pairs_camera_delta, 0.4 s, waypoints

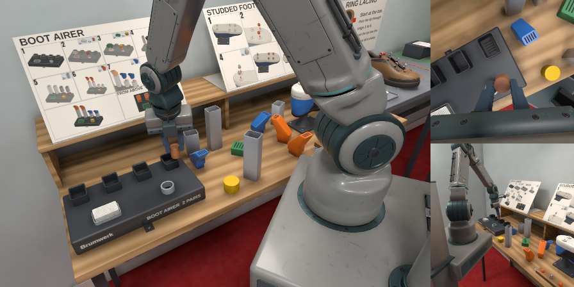R -110 8 772, 3 70 71, 99 -12 8, 27. Base. Camera 603, -5 -83 -56

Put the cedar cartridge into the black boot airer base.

position x=-26 y=+66 z=-2 rotation rx=-0.4 ry=-2.3 rz=-1.0 grip=-14 | base forward=+0 left=+0 turn_left=+0.0
